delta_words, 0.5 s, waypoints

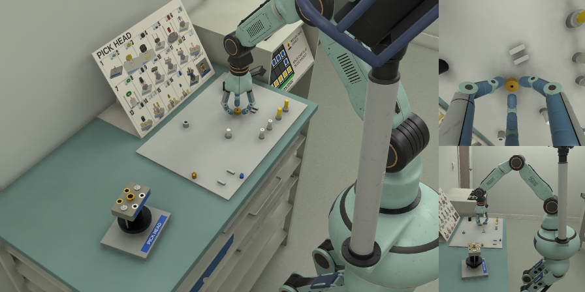R 68 1008 1199, 1 100 0, 1 0 -100, 32, tips 0 -24 146, 21 12 146, -20 12 147. Base. Camera 1041, 1 70 71, 100 -1 0

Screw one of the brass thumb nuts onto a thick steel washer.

R down 7 tipaway 0 open 1t500500500i500500500m499499500 B500500500
